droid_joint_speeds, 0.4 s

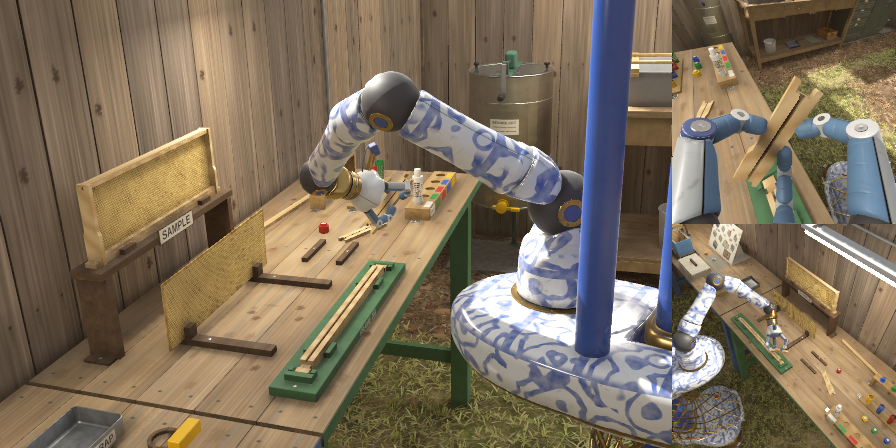R joints -42 52 -47 100 -32 61 -117, 500 -149 188, -14 -89 -43, -82 35 -45, 33, tips 0 -28 132, 18 12 131, -20 12 132. Torso joints 577. Base. Camera -415 1164 726, 60 -72 -35, -78 -62 -6

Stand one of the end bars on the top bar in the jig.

[-0.24, 0.18, -0.03, 0.19, -0.41, -0.11, -0.03, 0.88, 0.000, 0.000, 0.000, 0.000, 0.000, 0.000, 0.000, 0.000, 0.000, 0.000, 0.000, 0.000, 0.000]
